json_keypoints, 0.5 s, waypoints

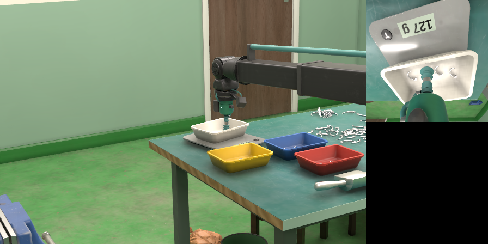R 1022 65 47, 0 0 -100, -21 98 0, 40. Camera -525 991 568, 86 -43 -26, -46 -89 -3
{"arm": {"points": [1022.2, 64.9, 167.2, 1028.3, 35.7, 47.2, 1015.8, 94.4, 47.2]}}

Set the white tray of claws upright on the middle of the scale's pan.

{"arm": {"points": [1021.7, 65.0, 255.2, 1028.0, 35.8, 135.2, 1015.5, 94.5, 135.2]}}
